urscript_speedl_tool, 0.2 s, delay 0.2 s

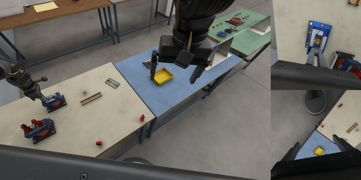R 113 269 245, 0 100 0, -99 0 12, 110. L -603 666 414, -1 100 1, 55 2 -83, 11. Camera 762, 0 81 59, 100 0 0

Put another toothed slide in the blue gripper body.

speedl(in_tool([0.000, 0.000, 0.000, 0.00, 0.00, 0.00]), a=5) # right
rq_move(0) # right
speedl(in_tool([-0.001, -0.002, 0.001, 0.00, 0.00, 0.00]), a=5) # left
rq_move(206) # left
